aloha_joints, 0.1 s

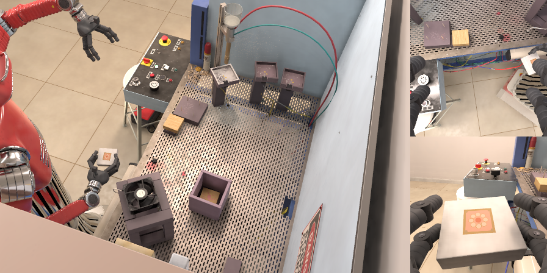R joints -19 2 -23 84 115 -35 -42, 326 72 101, 59 81 -7, 81 -58 4, 75, tips 19 -46 146, 18 45 146, -18 48 146, -18 -48 146. L joints 34 73 -15 113 -80 79 -114, 469 340 489, 35 -50 -79, -82 -57 0, 115, tips 18 65 147, 18 -65 147, -18 -65 147, -18 65 146. Torso joints 655. Camera 236 -958 1699, 29 49 -82, 90 -44 5
[0.600, 1.273, -0.267, 1.972, -1.395, 1.382, -1.990, 0.91, 0.018, 0.065, 0.147, 0.018, -0.065, 0.147, -0.018, -0.065, 0.147, -0.018, 0.065, 0.146, -0.333, 0.032, -0.401, 1.463, 2.016, -0.608, -0.726, 0.60, 0.019, -0.046, 0.146, 0.018, 0.045, 0.146, -0.018, 0.048, 0.146, -0.018, -0.048, 0.146, 0.655]

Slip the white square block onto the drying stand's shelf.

[0.602, 1.273, -0.267, 1.974, -1.395, 1.383, -1.988, 0.91, 0.018, 0.065, 0.147, 0.018, -0.065, 0.147, -0.018, -0.066, 0.147, -0.018, 0.066, 0.146, -0.468, 0.070, -0.347, 1.593, 2.054, -0.571, -0.782, 0.60, 0.019, -0.046, 0.146, 0.018, 0.046, 0.146, -0.018, 0.006, 0.138, -0.018, -0.007, 0.138, 0.654]
